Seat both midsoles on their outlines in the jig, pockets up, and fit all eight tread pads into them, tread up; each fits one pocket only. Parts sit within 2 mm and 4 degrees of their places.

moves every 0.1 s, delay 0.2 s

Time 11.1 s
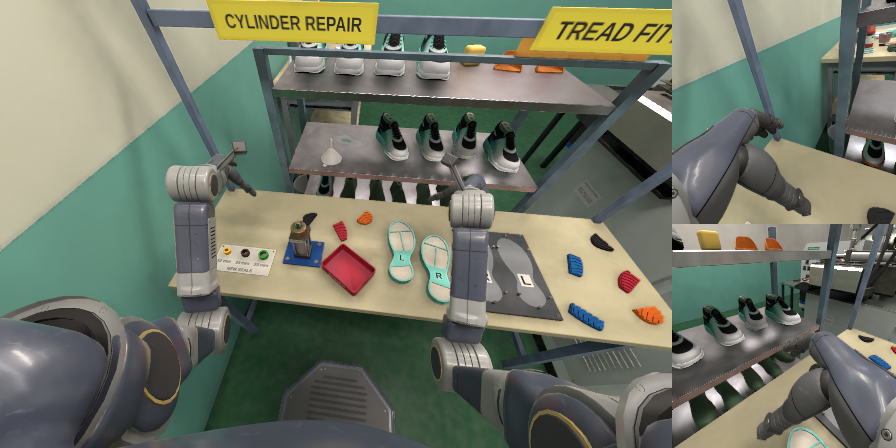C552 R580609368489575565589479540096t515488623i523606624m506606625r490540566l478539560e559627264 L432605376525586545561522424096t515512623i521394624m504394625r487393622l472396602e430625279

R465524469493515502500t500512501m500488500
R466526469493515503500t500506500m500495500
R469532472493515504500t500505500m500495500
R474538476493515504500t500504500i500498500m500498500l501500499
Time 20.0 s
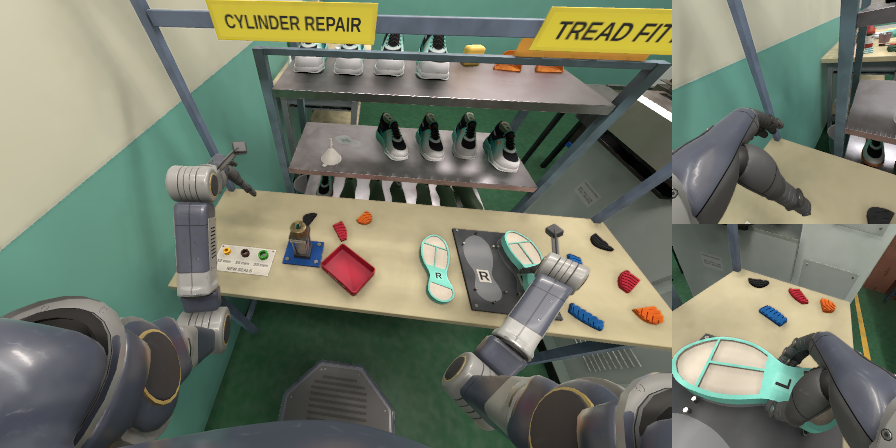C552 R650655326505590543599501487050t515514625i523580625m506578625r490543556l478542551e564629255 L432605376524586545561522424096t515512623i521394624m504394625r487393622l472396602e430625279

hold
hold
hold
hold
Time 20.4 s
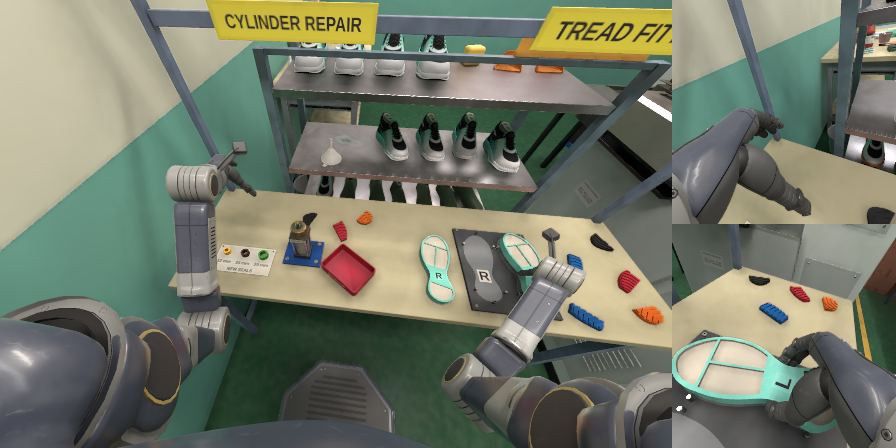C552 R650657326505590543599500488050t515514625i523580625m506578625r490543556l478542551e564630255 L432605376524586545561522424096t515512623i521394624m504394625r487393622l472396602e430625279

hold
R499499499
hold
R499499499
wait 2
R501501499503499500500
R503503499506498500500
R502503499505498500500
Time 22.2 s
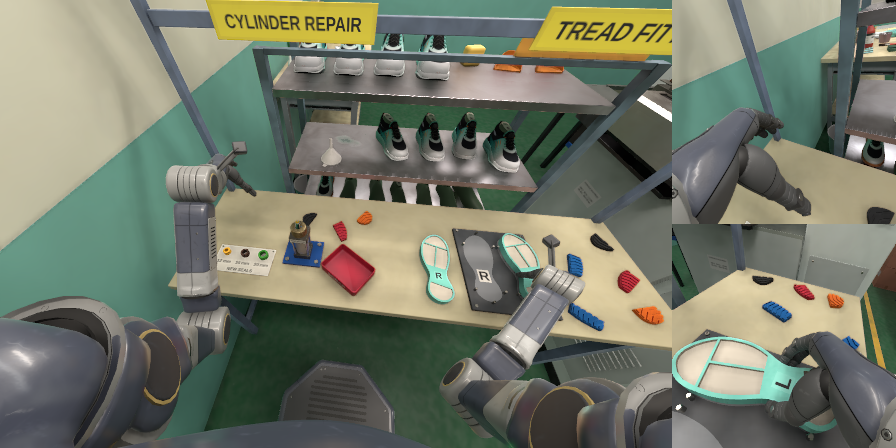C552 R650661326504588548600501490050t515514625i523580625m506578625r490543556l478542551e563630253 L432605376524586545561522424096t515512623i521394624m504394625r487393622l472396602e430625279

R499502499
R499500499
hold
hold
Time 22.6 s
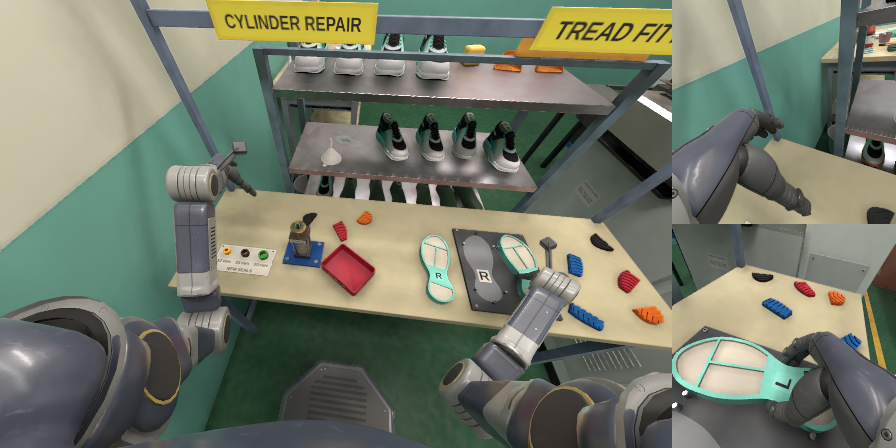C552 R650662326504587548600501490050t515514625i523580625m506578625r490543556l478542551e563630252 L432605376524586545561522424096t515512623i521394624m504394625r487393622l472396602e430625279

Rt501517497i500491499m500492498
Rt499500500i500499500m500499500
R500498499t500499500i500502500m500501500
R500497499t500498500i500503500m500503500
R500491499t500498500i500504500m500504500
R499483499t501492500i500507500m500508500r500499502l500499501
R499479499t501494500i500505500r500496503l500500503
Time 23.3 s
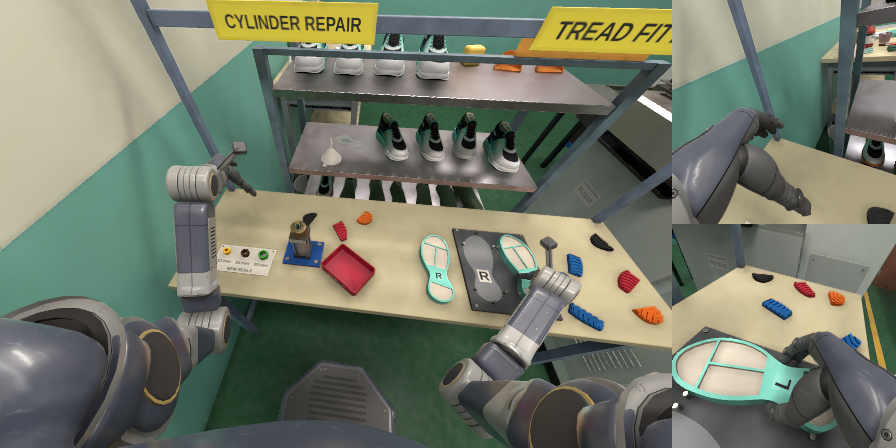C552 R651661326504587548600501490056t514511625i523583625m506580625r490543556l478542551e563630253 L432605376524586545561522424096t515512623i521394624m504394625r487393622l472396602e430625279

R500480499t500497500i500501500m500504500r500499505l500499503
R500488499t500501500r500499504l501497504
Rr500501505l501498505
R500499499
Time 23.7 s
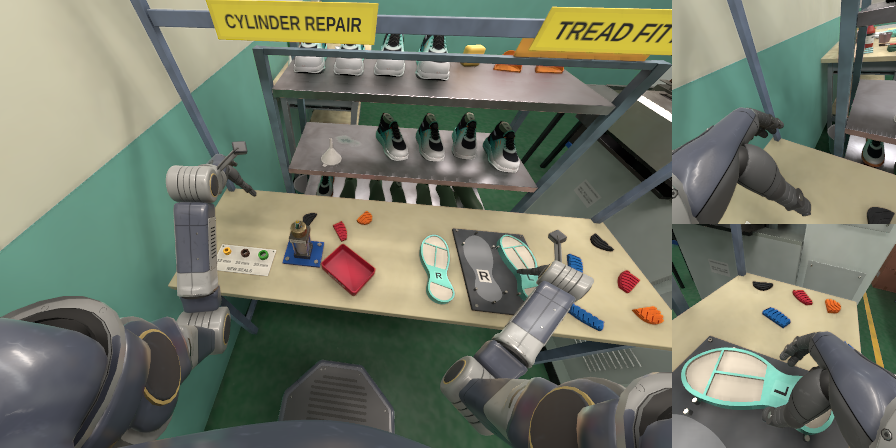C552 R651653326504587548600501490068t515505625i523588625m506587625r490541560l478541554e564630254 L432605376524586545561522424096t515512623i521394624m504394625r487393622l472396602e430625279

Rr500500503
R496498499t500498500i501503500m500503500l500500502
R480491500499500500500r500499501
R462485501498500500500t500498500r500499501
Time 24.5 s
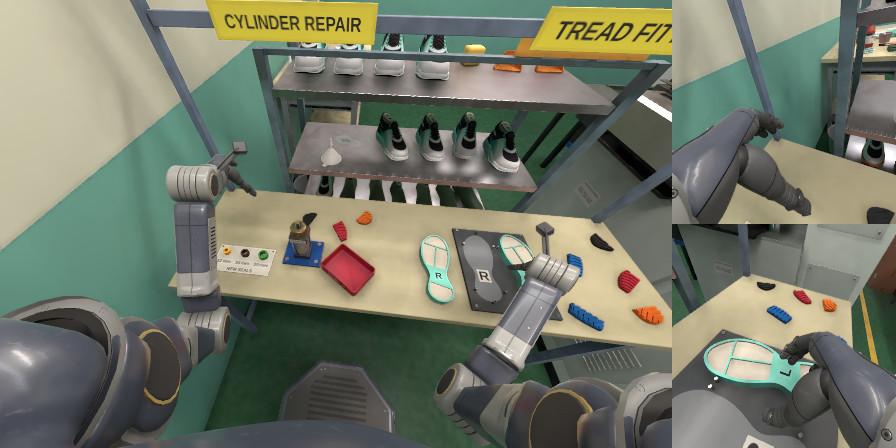C552 R634648327504588547600500490071t515504625i524590625m506590625r490540566l478539560e557632247 L432605376524586545561522424096t515512623i521394624m504394625r487393622l472396602e431625279

R450502502498500501500
R450504501
R450505501498500500500
R450507501498500500500
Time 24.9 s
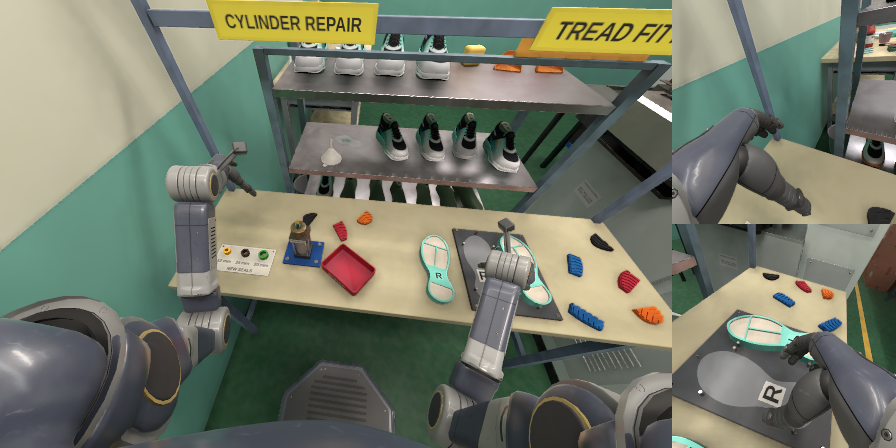C552 R612648328504590544599501489071t515504625i524590625m506590625r490540566l478539560e553632240 L432605376524586545561522424096t515512623i521394624m504394625r487393622l472396602e431625279

R451510501498500501500
R454513501498500501500
R463516501498500500500
R474516500498500500500
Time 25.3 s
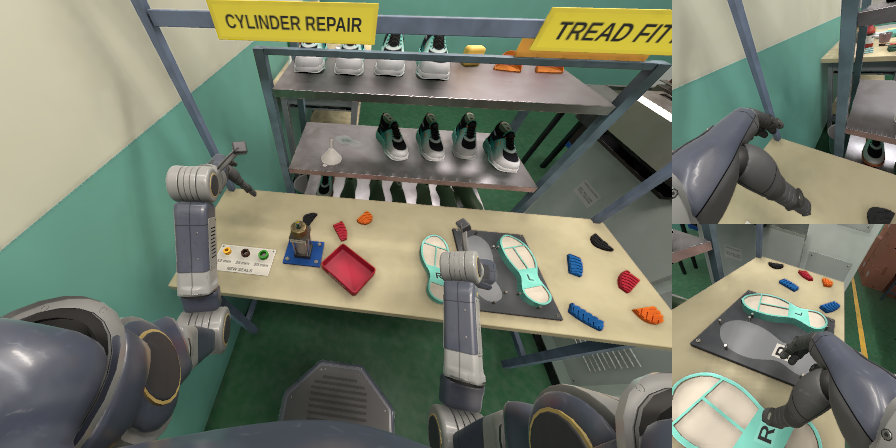C552 R590652329504591542599500489071t515504625i524590625m506590625r490540566l478539560e553632236 L432605376525586545561522424096t515512623i521394624m504394625r487393622l472396602e431625279

R486509500
hold
R500500499
hold
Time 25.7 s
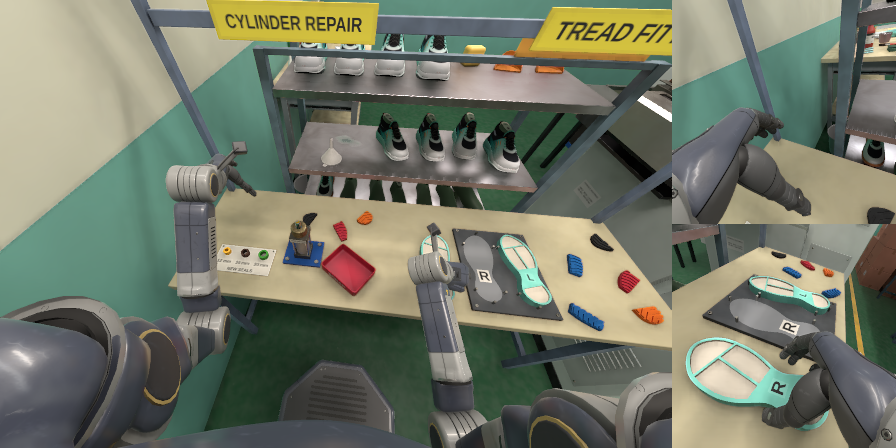C552 R581657329505592540599500488071t515504625i524590625m506590625r490540566l478539560e553632236 L432605376525586545561522424096t515512623i521394624m504394625r487393622l472396602e431625279

hold
hold
hold
R501500499
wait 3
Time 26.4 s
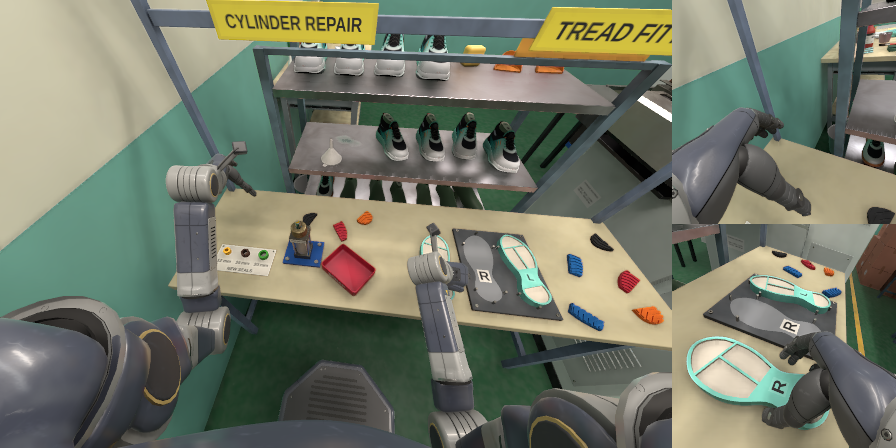C552 R581657329505592540599500488071t515504625i524590625m506590625r490540566l478539560e553632236 L432605376525586545561522424096t515512623i521394624m504394625r487393622l472396602e431625279

R501509501
R502518502
R502518500
R501513499
R500506499
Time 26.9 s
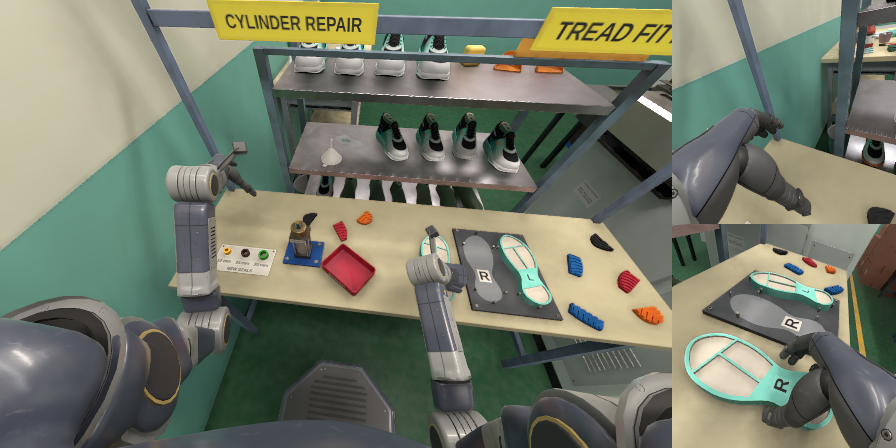C552 R581661330505592539599500489071t515504625i524590625m506590625r490540566l478539560e553632235 L432605376525586545561522424096t515512623i521394624m504394625r487393622l472396602e431625279

hold
hold
hold
Rt500503500i500496500m500496500
R501500499t500504500i500495500m500495500
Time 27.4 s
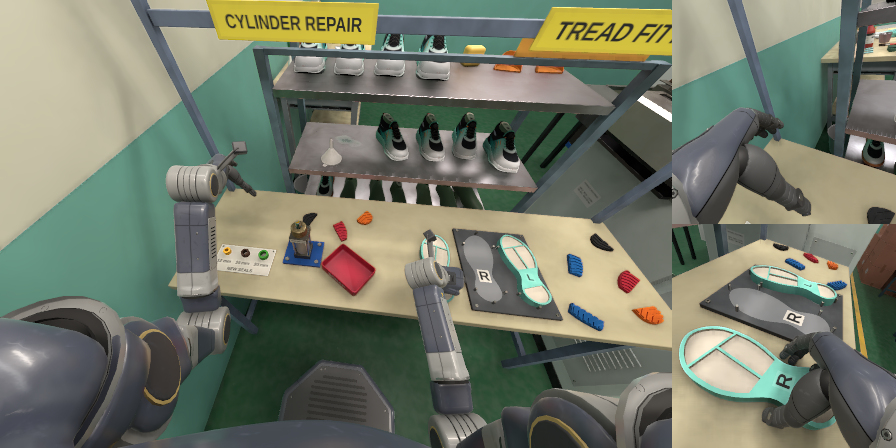C552 R581665329505592540599500489071t515504625i524590625m506590625r490540566l478539560e553632235 L432605376525586545561522424096t515512623i521394624m504394625r487393622l472396602e431625279

Ri500495500m500495500
Rt500504500i500495500m500495500
Rt500504500i500495500m500495500
Ri500495500m500495500
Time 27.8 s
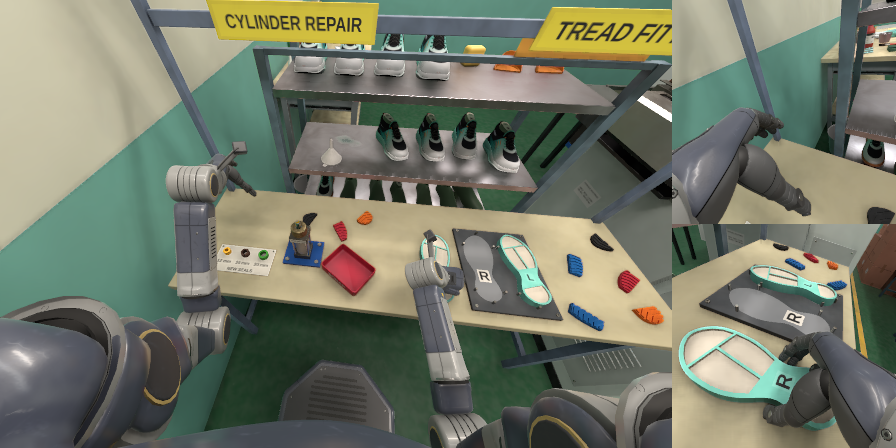C552 R581665329505592540599500488063t515507625i524585625m506585625r490540566l478539560e553632234 L432605376525586545561522424096t515512623i521394624m504394625r487393622l472396602e431625279

Rt500504500i500495500m500495500
Rt500504500i499500500m500495500
Rt500499500i500501500m500495500
Rt500511499i499494499m500495499r500500499l500500499
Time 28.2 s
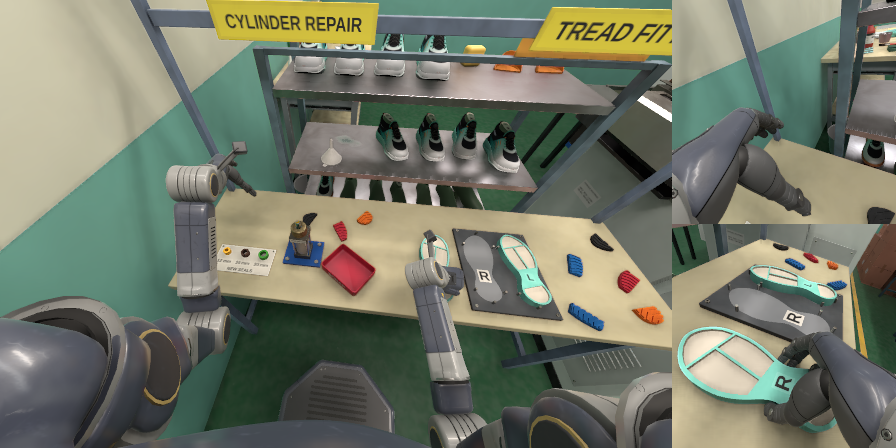C552 R581665329505592540599500488055t515510625i524580626m506579625r490540566l478539560e553632234 L432605376525586545561522424096t515512623i521394624m504394625r487393622l472396602e431625279

Rt501524496i499487498m500490497r500500497l501500497
Rt502534493i499484498m500486496
Ri499485498m500486496r500500497l501501497
Rt503533492i499482497m500484495r500500497l501500497
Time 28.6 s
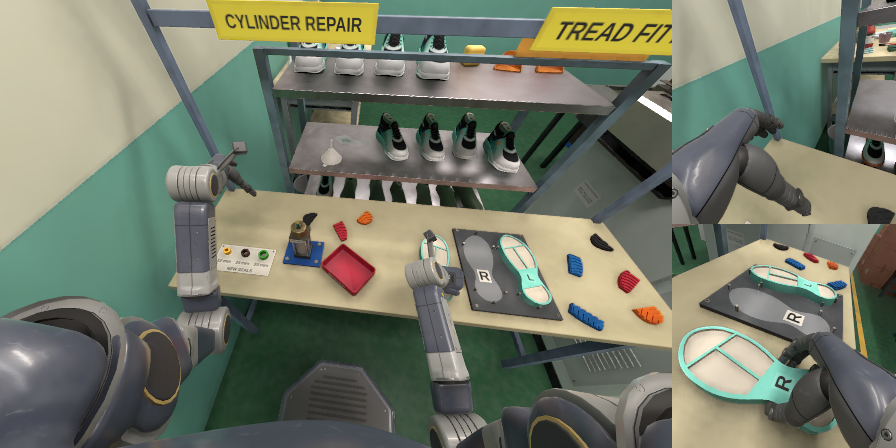C552 R581665329505592539599500489051t515512624i523579625m506577625r490540564l479539558e553632234 L432605376525586545561522424096t515512623i521394624m504394625r487393622l472396602e431625279

Rr500500497l500500498
Rr500500497l500500498
hold
R500497500r500501497l500501498
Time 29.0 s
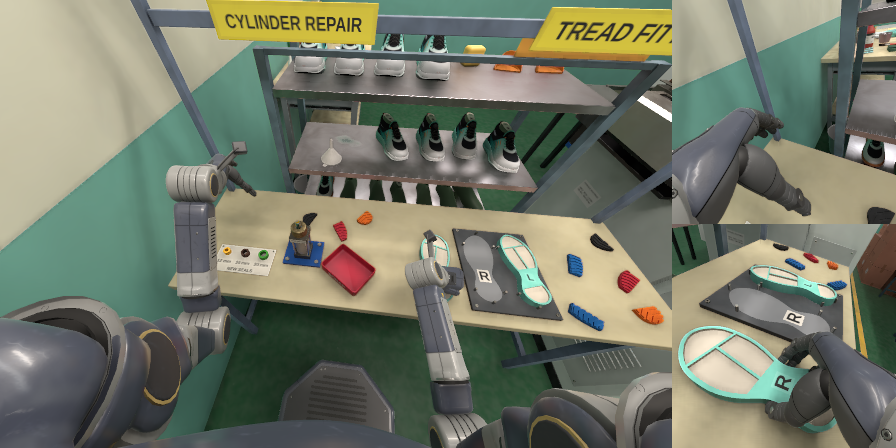C552 R581665329505592540599500488050t515513624i524579625m507577625r490540560l479540555e553632234 L432605376525586545561522424096t515512623i521394624m504394625r487393622l472396602e431625279

R500489500
R503480499
R517477499t503533493r499501499l500501498
R533478500
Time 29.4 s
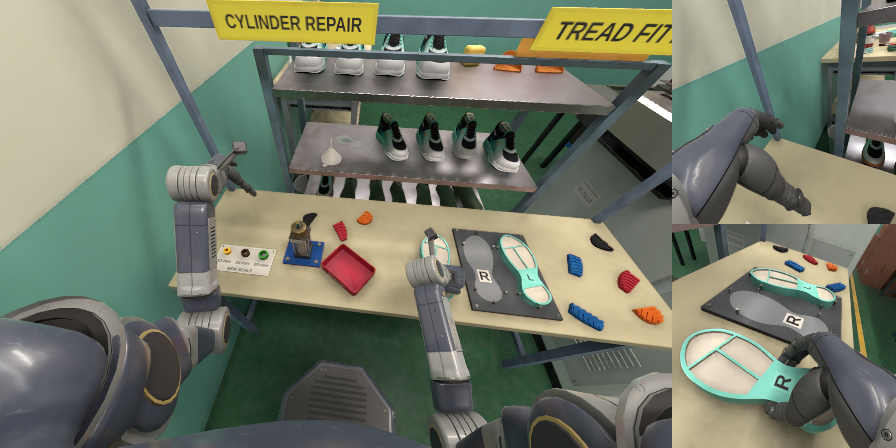C552 R582661330505592540599500489050t515513624i524579625m507577625r490541558l479540553e553632235 L432605376525586545561522424096t515512623i521394624m504394625r487393622l472396602e431625279

R541483500
R544487500r500501499
R544490499
R544493499
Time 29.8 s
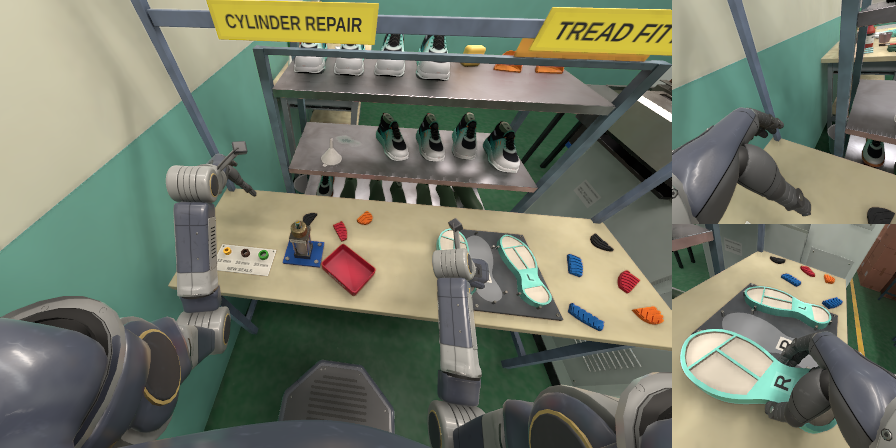C552 R596654330504592539599500489050t515512624i524578625m507577625r490542557l478541551e553632238 L432605376525586545561522424096t515512623i521394624m504394625r487393622l472396602e431625279

R544500499
R540506500
R524511499501501500500
R507512499
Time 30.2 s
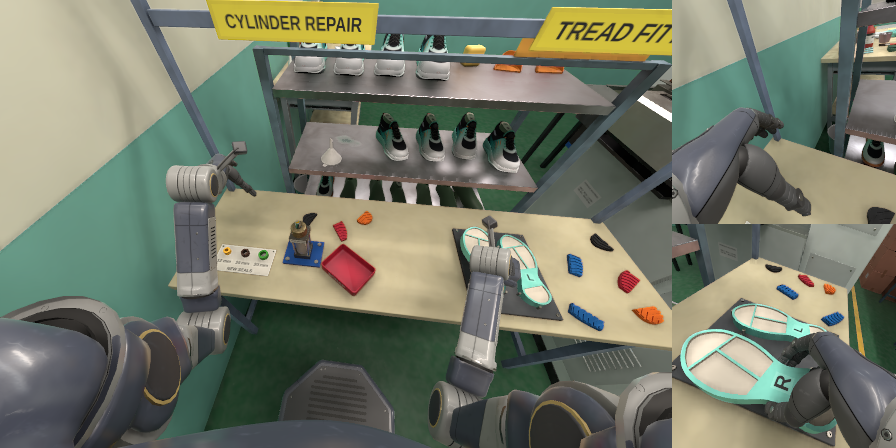C552 R615653330504592539599500489050t515512624i524578625m507576625r490542556l478541551e555632244 L432605376525586545561522424096t515512623i521394624m504394625r487393622l472396602e431625279

R499508499
hold
hold
R500499499
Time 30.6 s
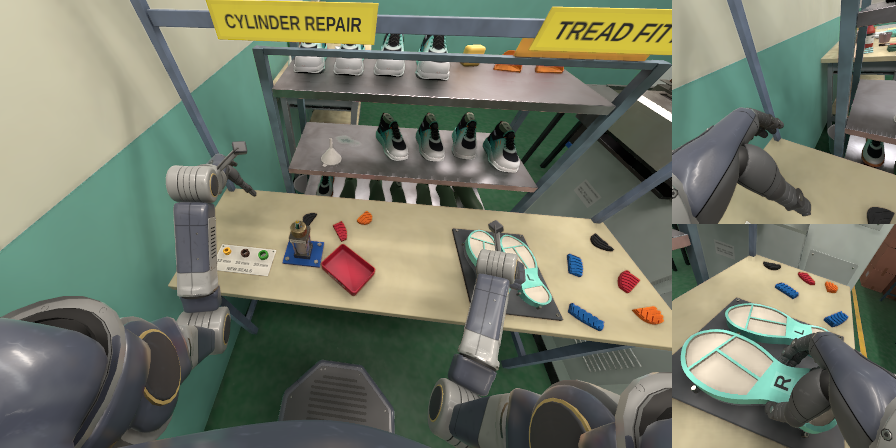C552 R619657330504592540599501488050t515512624i524578625m507576625r490542556l478541551e555632245 L432605376525586545561522424096t515512623i521394624m504394625r487393622l472396602e431625279

R501500499t504533492m498484496r500501499
R502503498503499500500
R503505498506498500500
R502503498505499500500
hold
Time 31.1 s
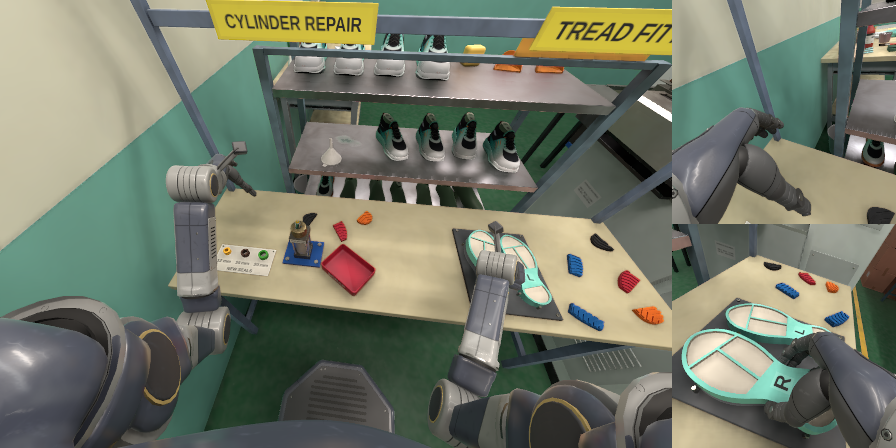C552 R619658330504590542599501489050t516512624i524578625m506576625r490543556l478541551e554632243 L432605376525586545561522424096t515512623i521394624m504394625r487393622l472396602e431625279

R500499499
hold
R500499499500500499500
R500499499500498498500
R500499499500496498500
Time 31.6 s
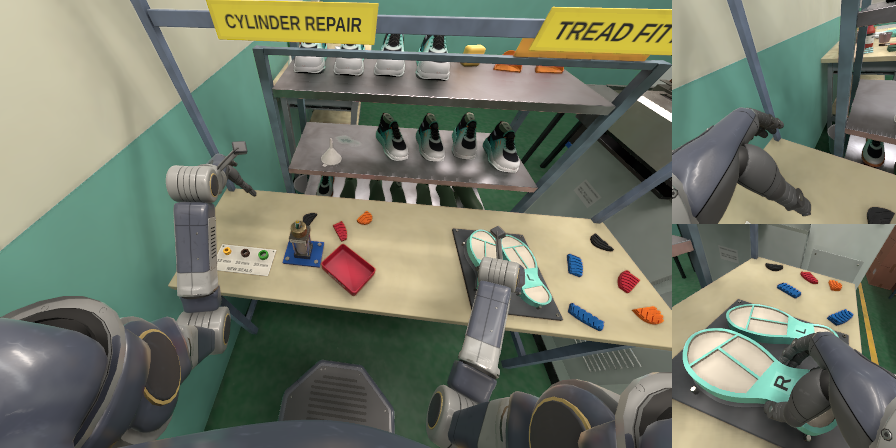C552 R620658330504589545599501489050t517512624i523578625m505576625r490543556l478541551e554632242 L432605376525586545561522424096t515512623i521394624m504394625r487393622l472396602e431625279

R500499499
Rt501534492m500485495
R500499499500500499500
hold
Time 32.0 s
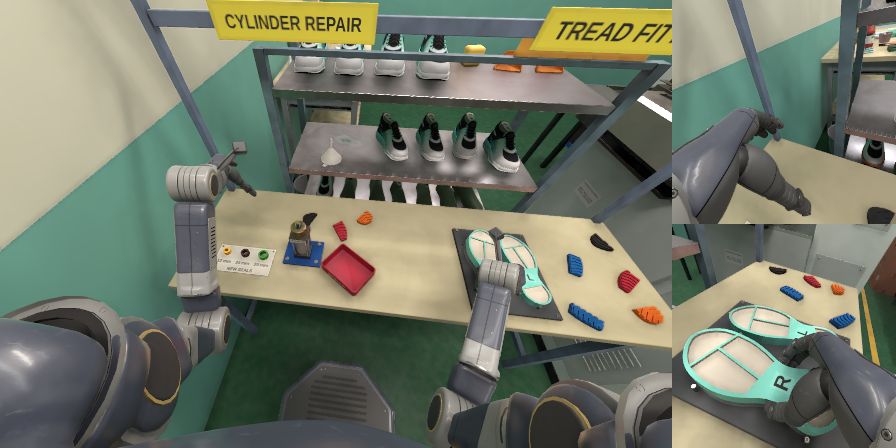C552 R620658330504589545600499493050t517512624i523578625m505576625r490543556l478541551e553632241 L432605376525586545561522424096t515512623i521394624m504394625r487393622l472396602e431625279

hold
R499500499501501501500
hold
hold
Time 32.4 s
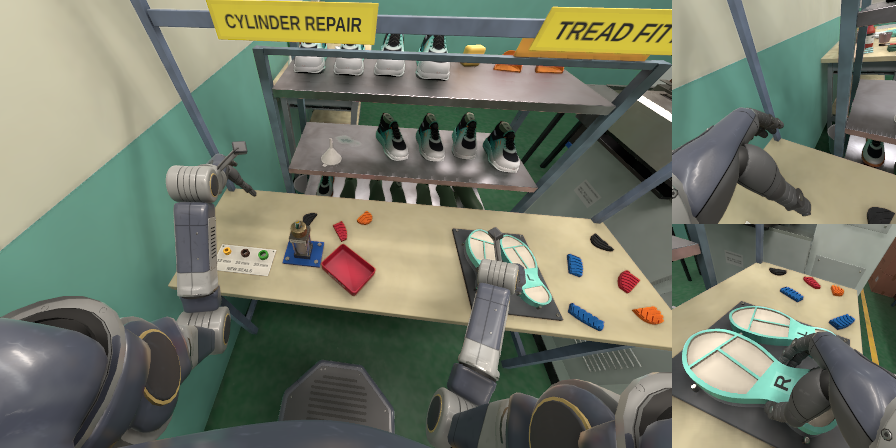C552 R620658330505589545600498493050t516512624i524578625m506576625r490543556l478541551e553632241 L432605376525586545561522424096t515512623i521394624m504394625r487393622l472396602e431625279

hold
R500501499500500501500
R500503499
R500506499
R500507499
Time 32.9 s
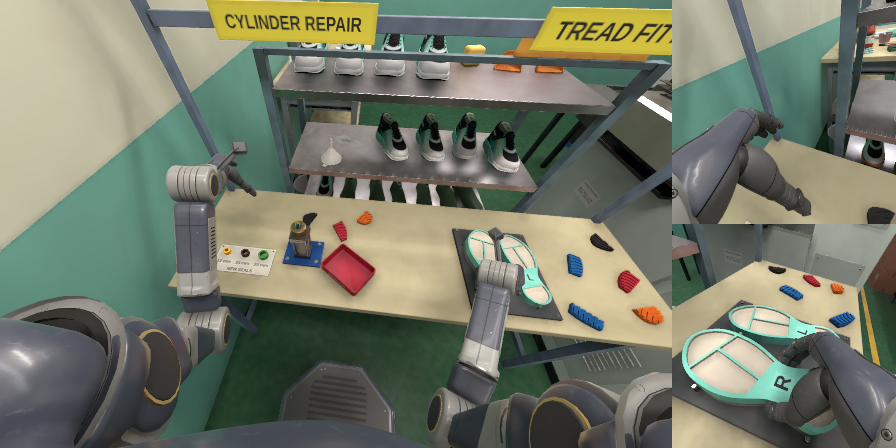C552 R620659330504589545600500492050t516512624i524578625m506576625r490543556l478541551e553632241 L432605376525586545561522424096t515512623i521394624m504394625r487393622l472396602e431625279

R500507499
R500505499
hold
hold
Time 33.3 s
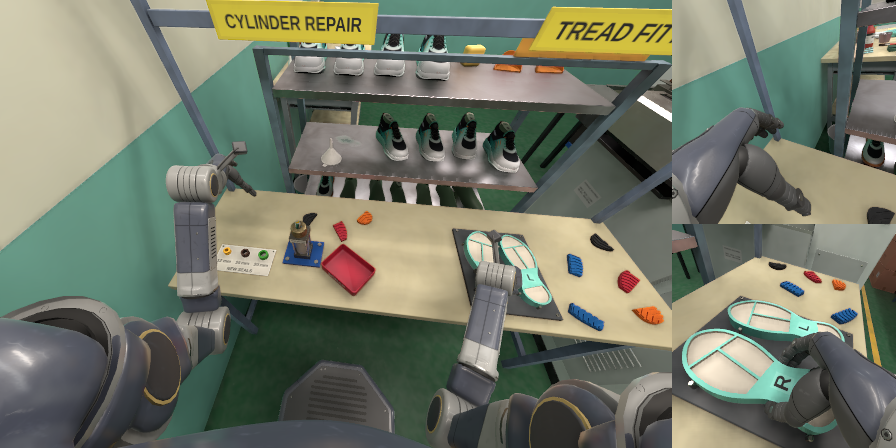C552 R620662330504589545600500492050t516512624i524578625m506576625r490543556l478541551e553632241 L432605376525586545561522424096t515512623i521394624m504394625r487393622l472396602e431625279

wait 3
Rt500517498i500491499m500492498
Rt501500500i500499500m500499500
Rt500499500i500502500m500501500
R500497499t500498500i500503500m500503500
R500491499t500498500i500504500m500504500
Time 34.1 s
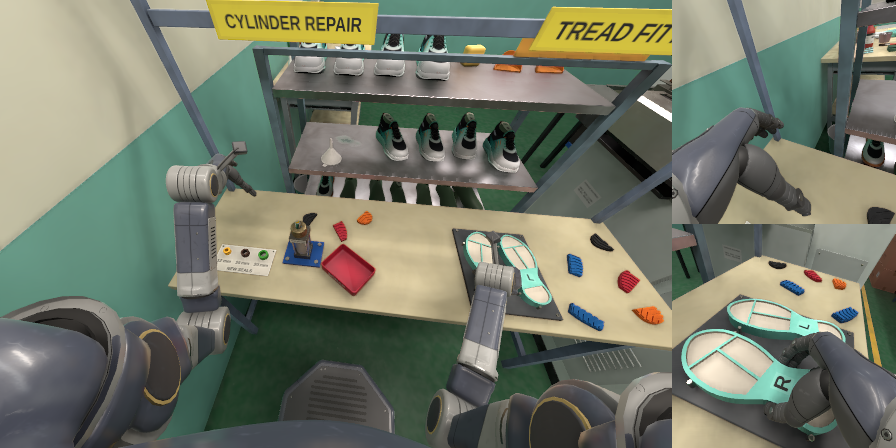C552 R620662330504589545600500492054t516510625i524579625m506577625r490543556l478541551e553632241 L432605376525586545561522424096t515512623i521394624m504394625r487393622l472396602e431625279

R500484499t500494500i500507500m500508500r500499502l500499501
R500480499t500495500m500508500r500497503l500498505
R500480499t499498500i500503500r500498506
R500487499t499501500m500502500r500499504
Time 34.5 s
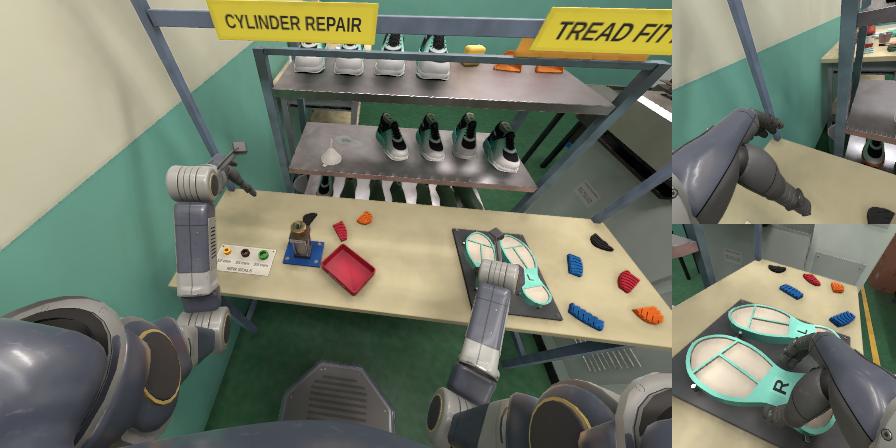C552 R620656330504589545600500492066t516505625i524586625m506585625r490541557l478540552e554632242 L432605376525586545561522424096t515512623i521394624m504394625r487393622l472396602e431625279

Rl501500502
Rr500500502l501500502
Rt500501500
Rr500500502l500500502
Rt500498500i499503500m500495499r500500502
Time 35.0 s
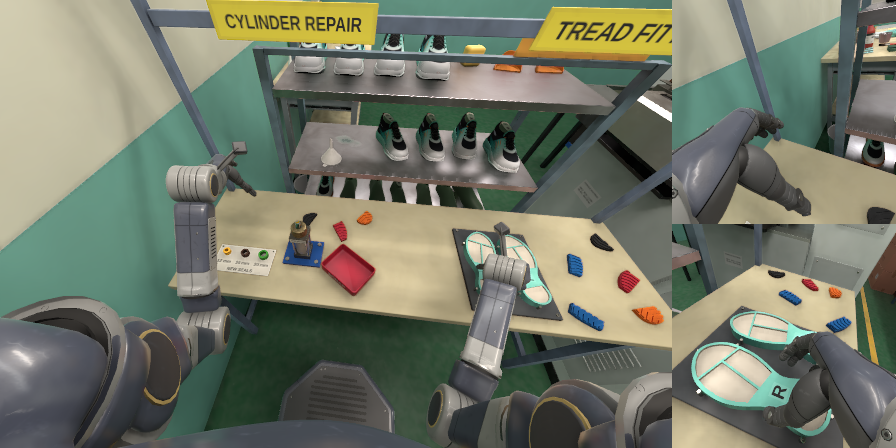C552 R620653330504589545600500492066t515506625i524587625m506587625r490540563l479539557e554632243 L432605376525586545561522424096t515512623i521394624m504394625r487393622l472396602e431625279

Rt500493501i497509501m499478490r500500502
Rt500486499i494511500m499464472r500500502
Rt500485498i494514498m500465460l501500501
Rt500489498i495510498m501481463
hold
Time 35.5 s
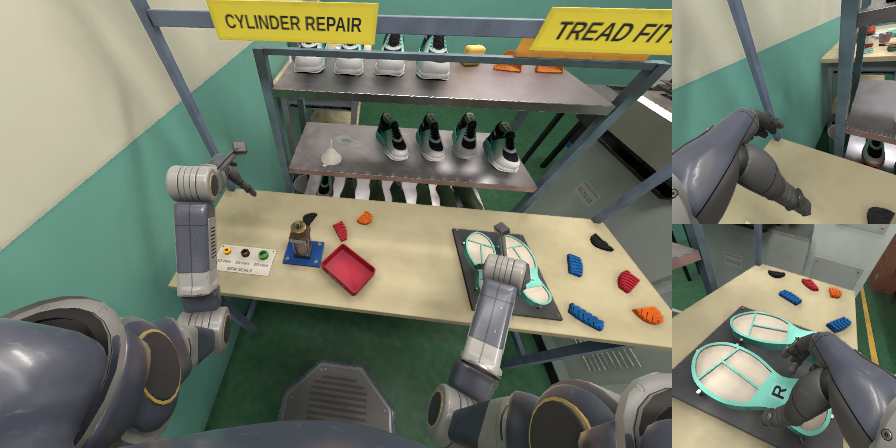C552 R620653330504589545600500492066t515496625i519598626m505555605r490540565l478539559e554632243 L432605376525586545561522424096t515512623i521394624m504394625r487393622l472396602e431625279

hold
Rm500500497
R498498501t500504501i499496501
R483492511501495500500t500512501i499488501
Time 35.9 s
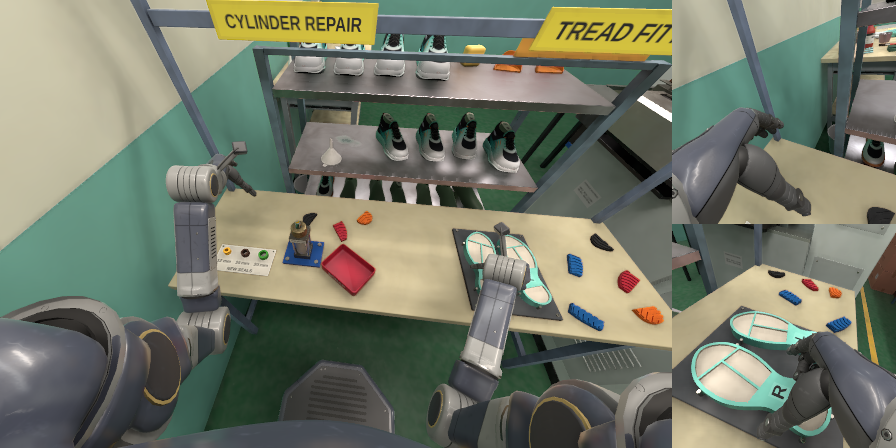C552 R620653330504589545600500492072t515487623i516604624m506544576r490540566l479539559e554632243 L432605376525586545561522424096t515512623i521394624m504394625r487393622l472396602e431625279

R467486522501490500500t500512501i500489500
R459488526501488500500t500505501i500499500
R457493527501488500500t501516501i501488501m501500497r500500498l500500498
R457496528501488501500t500505500i500495500m500500499r499500500l500499500
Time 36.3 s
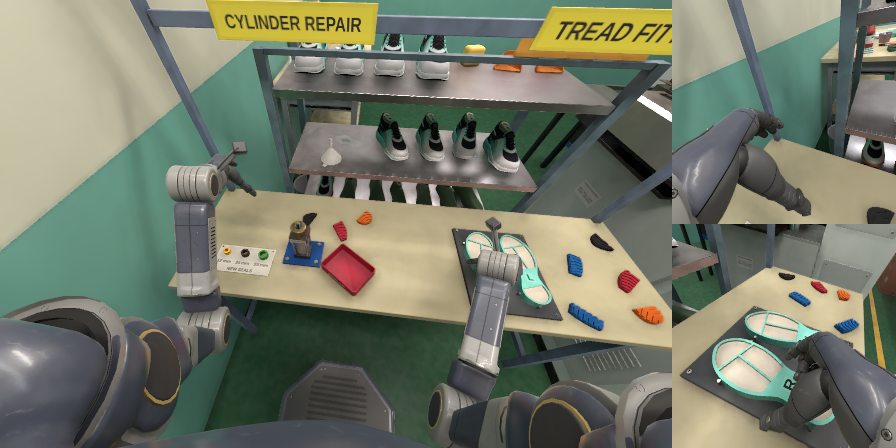C552 R610650337500589546600500502054t515499624i515592625m506544575r490540566l479539559e554632244 L432605376524586545561522424096t515512623i521394624m504394625r487393622l472396602e430625279

R457497528501488501500t501514500i501485500m500500498r500500499l500500499
R457499527501487500500t500495499i500506499m500500501r500500501l500500501
R457499527502487500500
R457500527502488501500r500500501
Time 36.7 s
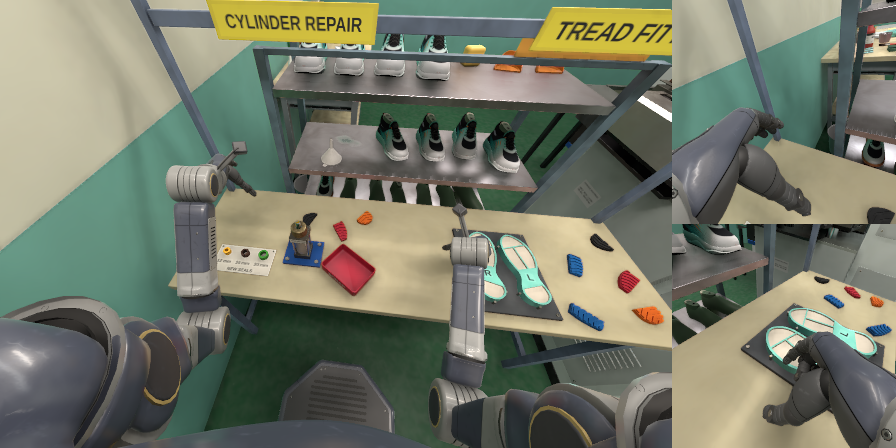C552 R590648349491588546598500520038t516510625i516582626m506544573r490540565l479539558e555632248 L432605376525586545561522424096t515512623i521394624m504394625r487393622l472396602e431625279

R458501528501488501500m500500501e505497517
R458503528501488501500
R458503527501488501500
R457503527501488501500
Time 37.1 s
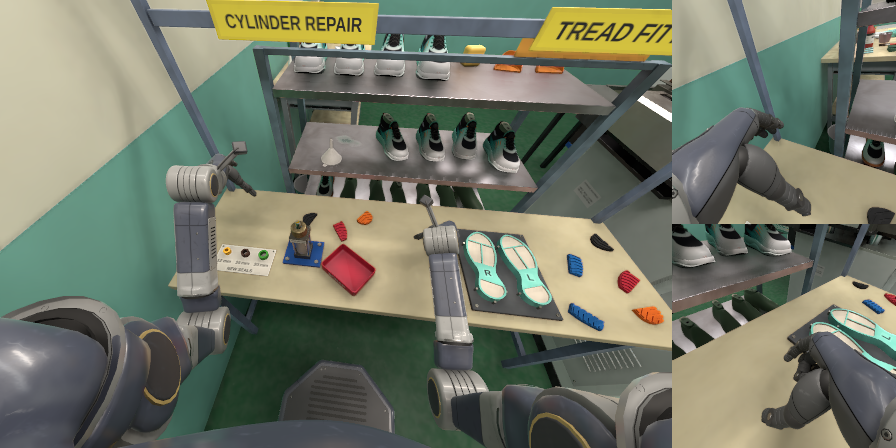C552 R573648361482587546593500536050t515503624i515591626m506544574r490540566l479539559e556631253 L432605376525586545561522424096t515512623i521394624m504394625r487393622l472396602e431625279

R458504528502488501500
R458506528502488501500
R458507527501488501500
R458509527501488501500
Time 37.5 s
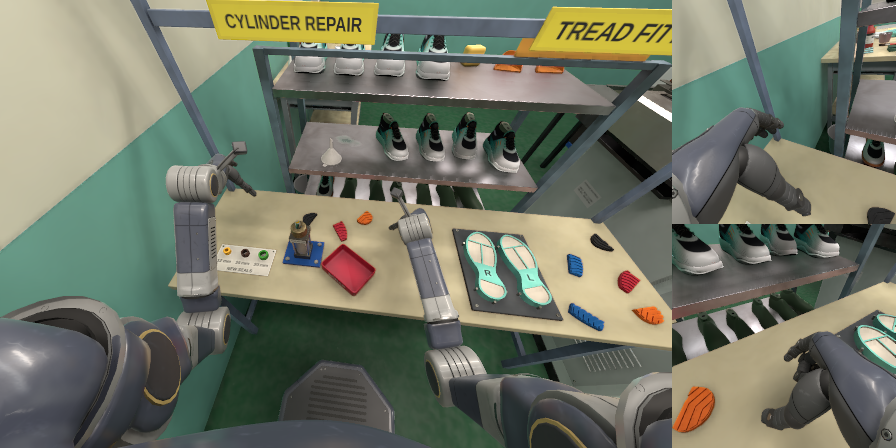C552 R552651375472586543584500555050t516503624i515591626m506544574r490540566l479539559e556628264 L432605376525586545561522424096t515512623i521394624m504394625r487393622l472396602e431625279

R461511526501488501500
R468513521501488501500
R477513515501488501500
R488507507
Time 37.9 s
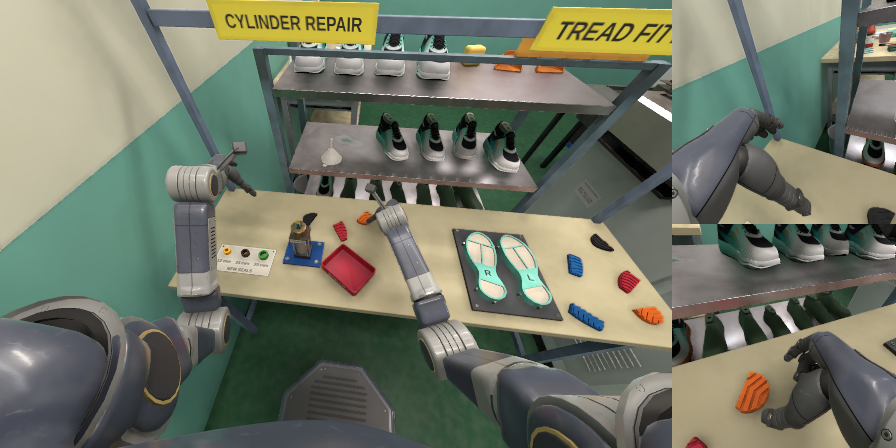C552 R533656387464585537572501569050t516503624i515591626m506544574r490540566l479539559e554623274 L432605376525586545561522424096t515512623i521394624m504394625r487393622l472396602e431625279

R498501501501498501500
hold
hold
R501500499
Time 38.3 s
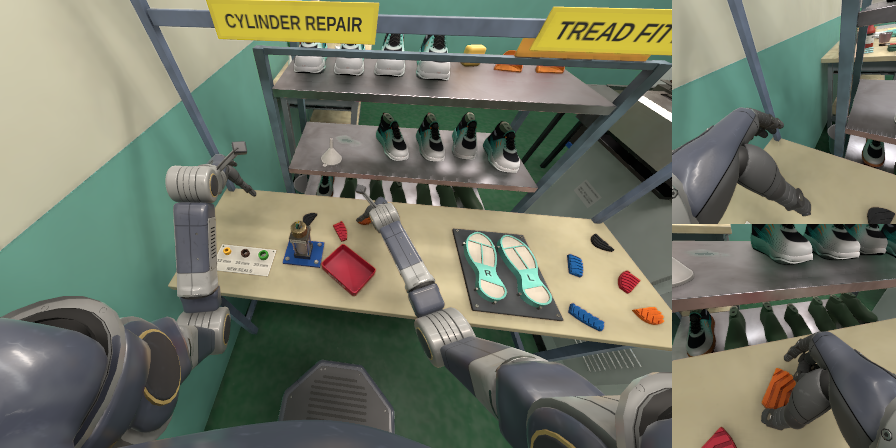C552 R528658390460585535566501575050t516503624i515591626m506544574r490540566l479539559e554622276 L432605376525586545561522424096t515512623i521394624m504394625r487393622l472396602e431625279

hold
R501505500500501499500
R501515500500503499500
R501519500500503500500
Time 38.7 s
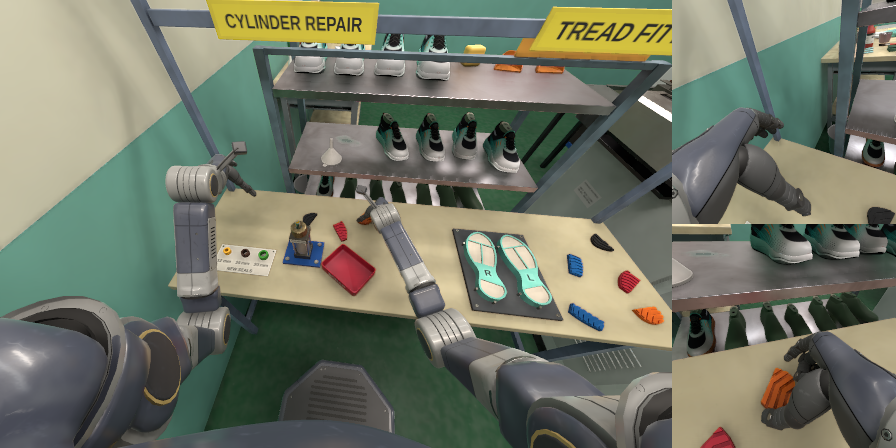C552 R529659390460585535566501575050t516503624i515591626m506544574r490540566l479539559e554622276 L432605376525586545561522424096t515512623i521394624m504394625r487393622l472396602e431625279

R501517500500502500500
R501510499
hold
Rt499500500
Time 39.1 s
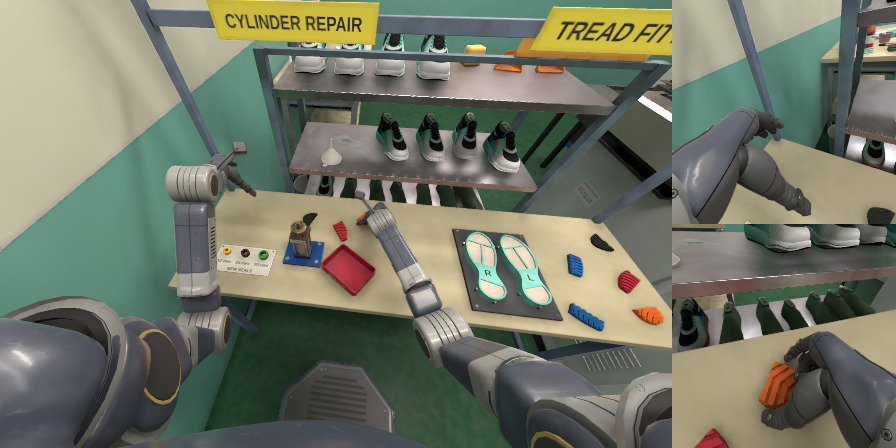C552 R529667390462585536569500573050t516503624i515591626m506544574r490540566l479539559e553622276 L432605376525586545561522424096t515512623i521394624m504394625r487393622l472396602e431625279

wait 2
R501502499i499500500
hold
R501503499t498500500
hold
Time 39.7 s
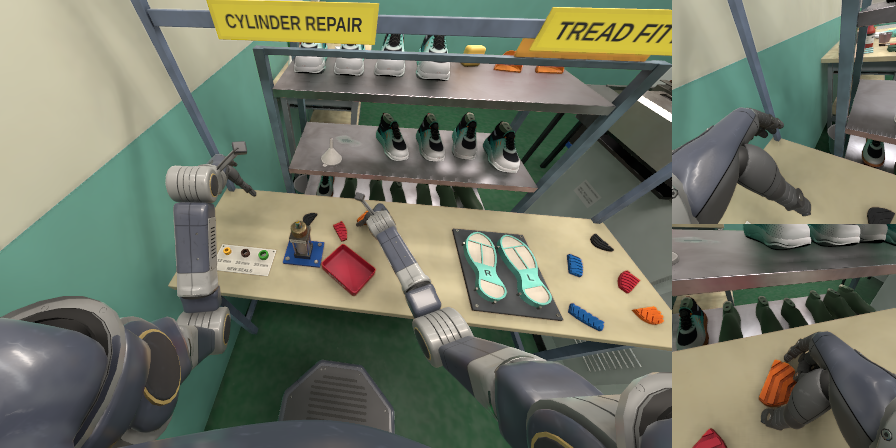C552 R529667391462585536569500573050t516502624i515591626m506544574r490540566l479539559e553622276 L432605376525586545561522424096t515512623i521394624m504394625r487393622l472396602e431625279

Ri499500499
Rt497500500
Rt498505500i500497500
R500501498t499506500i500493500
R500499498
R500498499t499505500i500494500
Rt499505500i500494500
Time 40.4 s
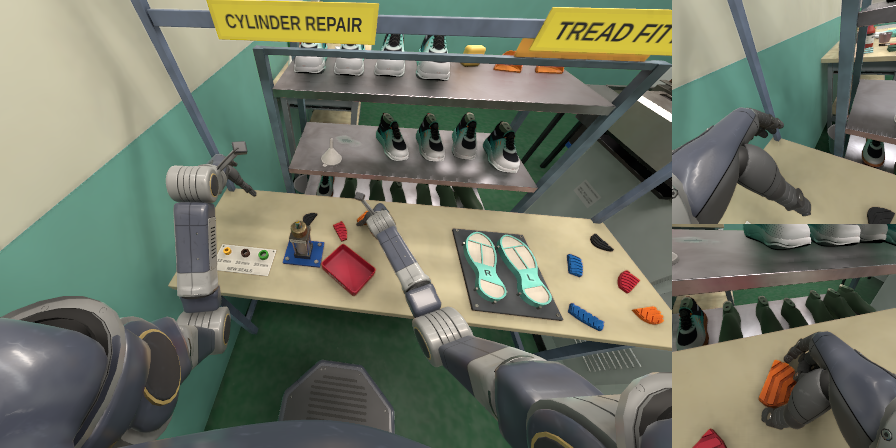C552 R529667391462585536569500573046t516505624i515587625m506544574r490540566l479539559e553622276 L432605376525586545561522424096t515512623i521394624m504394625r487393622l472396602e431625279

Rt499501500i500498500
Rt500501500m500500499r500500499
Rl500500499
Rm500500498
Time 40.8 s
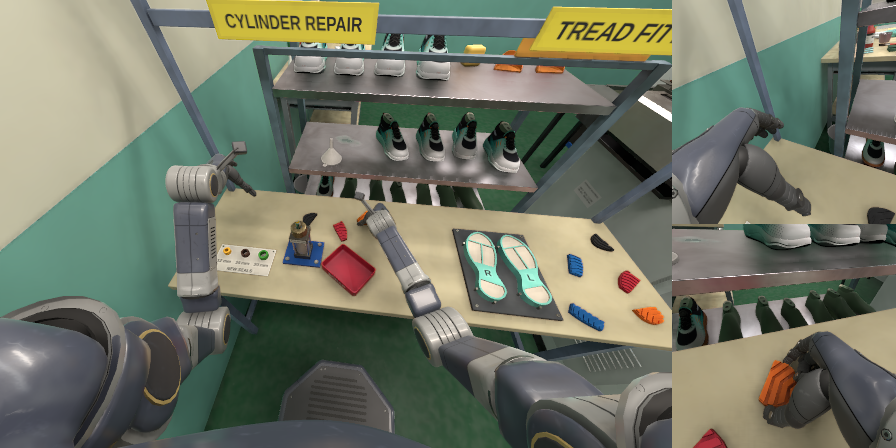C552 R529666390462585536569500573042t515507624i515584625m506544574r490540566l479539559e553622276 L432605376525586545561522424096t515512623i521394624m504394625r487393622l472396602e431625279

R501498499r500500499
R501489499
R504479497
R519477487500503500500
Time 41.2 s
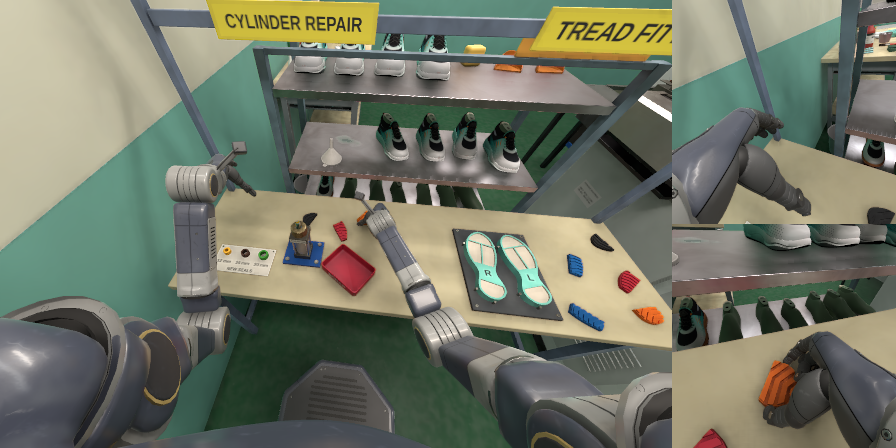C552 R529666390462585536569500573043t515507624i515584625m506544572r490540565l478539558e553622276 L432605376525586545561522424096t515512623i521394624m504394625r487393622l472396602e431625279

R535480475500505500500
R544484470500506500500e513513471
R546487469500506500500t501501500
R545490470500506500500
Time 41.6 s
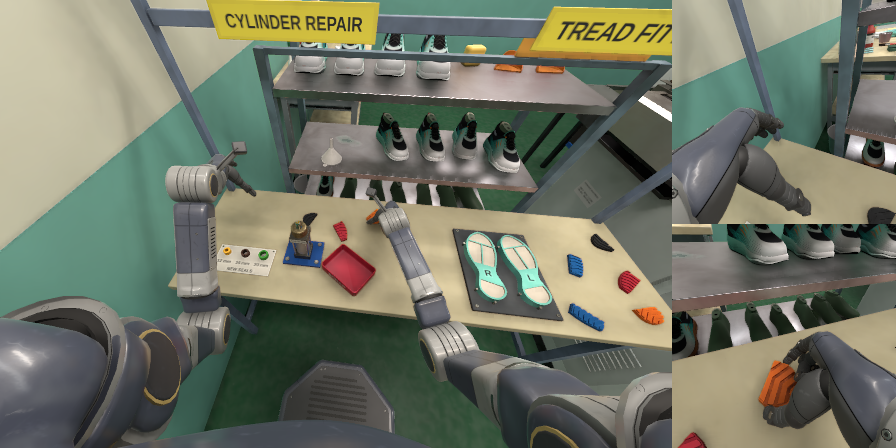C552 R539656383464585538572500569043t515507624i515584625m506544572r490540564l478539558e555625270 L432605376525586545561522424096t515512623i521394624m504394625r487393622l472396602e431625279

R545492470500507500500
R545493470500507500500
R545493469500506500500t500502500i500498500
R546493469500506500500
